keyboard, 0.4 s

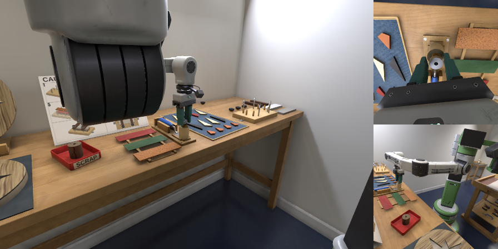R -6 273 774, 0 100 0, -63 0 -78, 38. Base. Camera 367, 1 35 94, 100 -2 0

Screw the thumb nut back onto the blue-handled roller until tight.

> w1 q46
